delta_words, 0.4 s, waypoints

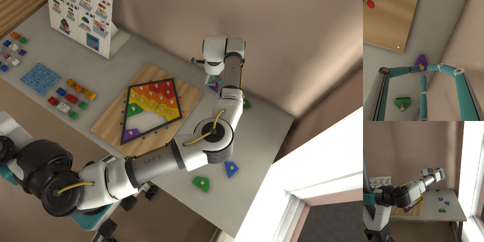R 142 893 595, 13 97 18, 67 -22 70, 21, tips 0 -17 199, 15 8 199, -15 9 199. Base. Camera 941, -1 92 40, 100 1 0

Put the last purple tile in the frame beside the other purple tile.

R left 1 down 18 cw 1 close 1t500501500i500500500m500500500 B500499500
